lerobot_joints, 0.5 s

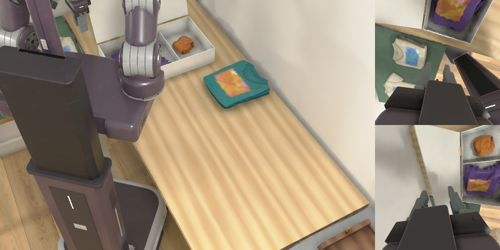R joints -10 39 10 62 16 48 50, 632 -36 352, 31 27 -91, -68 -60 -41, 52. L joints -12 16 4 134 0 26 -32, 337 134 260, 0 0 -100, -69 -73 0, 32. Torso joints 779. Base. Camera -839 -555 1313, 61 16 -78, 25 -97 0
{"right_j1.pos": -10.4, "right_j2.pos": 39.4, "right_j3.pos": 9.8, "right_j4.pos": 62.1, "right_j5.pos": 16.5, "right_j6.pos": 48.5, "right_j7.pos": 50.2, "right_grip.pos": 56, "left_j1.pos": -11.5, "left_j2.pos": 16.0, "left_j3.pos": 4.3, "left_j4.pos": 133.7, "left_j5.pos": -0.3, "left_j6.pos": 26.3, "left_j7.pos": -31.5, "left_grip.pos": 34, "t1.pos": 779.2, "forward.pos": 0.0, "left.pos": 0.0, "turn_left.pos": 0.0}

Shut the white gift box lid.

{"right_j1.pos": -10.8, "right_j2.pos": 40.7, "right_j3.pos": 9.2, "right_j4.pos": 60.4, "right_j5.pos": 17.2, "right_j6.pos": 48.5, "right_j7.pos": 50.4, "right_grip.pos": 56, "left_j1.pos": -11.5, "left_j2.pos": 16.0, "left_j3.pos": 4.3, "left_j4.pos": 133.7, "left_j5.pos": -0.3, "left_j6.pos": 26.3, "left_j7.pos": -31.5, "left_grip.pos": 34, "t1.pos": 779.1, "forward.pos": 0.0, "left.pos": 0.1, "turn_left.pos": 0.0}
